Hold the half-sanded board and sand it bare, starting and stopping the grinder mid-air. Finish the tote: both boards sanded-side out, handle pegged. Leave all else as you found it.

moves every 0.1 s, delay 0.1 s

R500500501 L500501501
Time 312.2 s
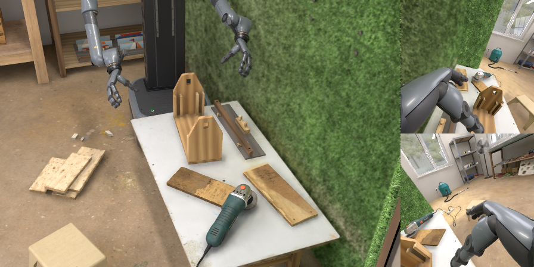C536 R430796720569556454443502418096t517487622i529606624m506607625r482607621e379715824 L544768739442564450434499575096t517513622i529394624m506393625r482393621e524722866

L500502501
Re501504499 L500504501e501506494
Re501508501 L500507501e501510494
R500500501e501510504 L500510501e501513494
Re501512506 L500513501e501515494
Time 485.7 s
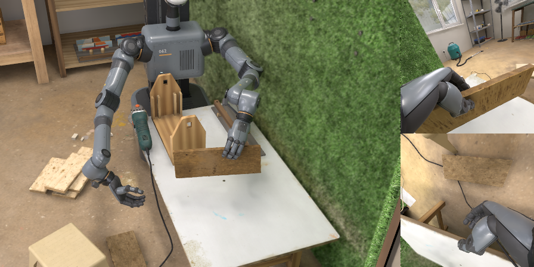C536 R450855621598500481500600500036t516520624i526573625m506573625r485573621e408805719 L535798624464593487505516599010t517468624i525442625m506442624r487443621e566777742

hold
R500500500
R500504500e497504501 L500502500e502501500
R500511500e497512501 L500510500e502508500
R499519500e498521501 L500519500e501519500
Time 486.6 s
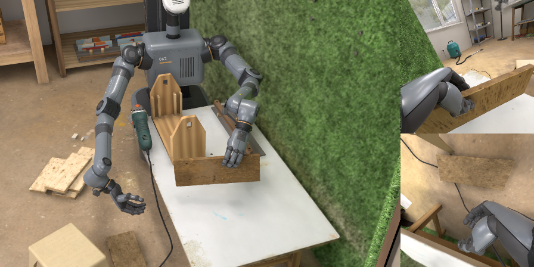C536 R450867621598500480500600500036t516520624i526573625m506573625r485573621e408814719 L535810624464593487505516599010t517468624i525442625m506442624r487443621e567787742

R500509500e498513502 L500508501e500512500
hold
hold
Lt505464483i498520490m500515492r500503499
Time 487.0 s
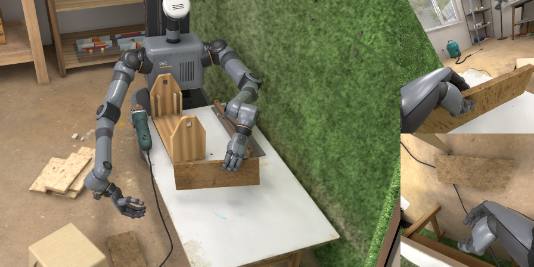C536 R450870621598500481500600500036t516520624i526573625m506573625r485573621e407820719 L535814624464593487505516599010t517468624i525442625m506442624r487443621e566793742

hold
R500500500t500501500
R497503502497498502500t500495500i501505500m500506500r500505500
R492507504492493505500t500489500i501511500m500511500r499511500
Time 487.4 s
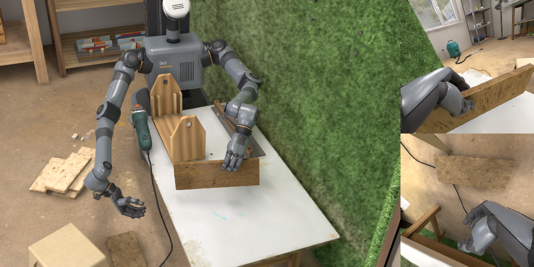C536 R450871621598500481500600500036t516520624i526573625m506573625r485573621e407820719 L535814624464593487505516599010t517468624i525442624m506443624r487443621e566793742

R487509506488490507500t500484500i501516500m500516500r499514500
R487508507487489508500t500482500i502518500m500517500r499516500
R487510507488489508500t500482500i501515500m500518500r499516499 L500498500
R488510506488489508500t501482498i502516498m500518499r499516500
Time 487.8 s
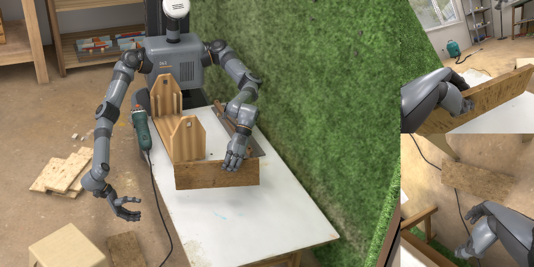C536 R445875624600508494491598482072t516503624i528592625m506591625r484590622e406820719 L535814624464593487505516599010t517468624i525442624m506443624r487443621e567793742

R489509506488489507500t501485496i502515496m500516498r499514498
R488509507488489507500r499511498
R488509507488489508500r499507498
R488509507488489508500
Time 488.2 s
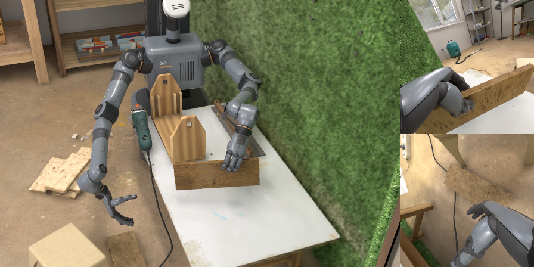C536 R440879627598519509485592463096t517486621i529608622m506609623r482607620e405820720 L535814624464593487505516599010t517468624i525442624m506443624r487443621e566793742

R487510507488489508500r500502500
R488509506488489508500
R489509507488489508500
R490509507488489507500
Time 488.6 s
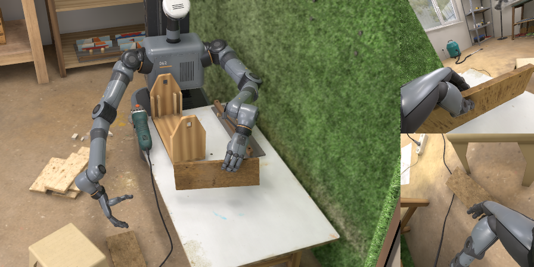C536 R435884630592533520483581445096t517485620i529609621m506610623r482610619e402822722 L535814624464593487505516599010t517468624i525442624m506443624r487443621e566793742

R490509506488488507500
R491508505488488508500
R491508505488489508500
R491509506488489508500
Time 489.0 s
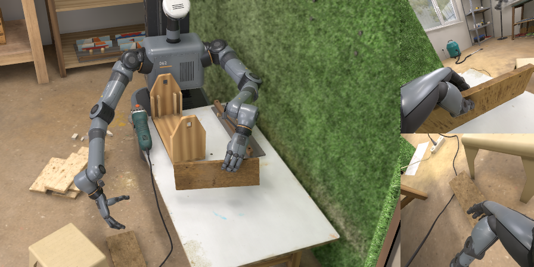C536 R430888633583548528485568428096t517484620i529609621m506610623r482610619e399824725 L535814624464593487505516599010t517468624i525442624m506443624r487443621e566793742

R493508506488489507500
R493508506488489508500
R493508505488489508500
R494508505489489508500
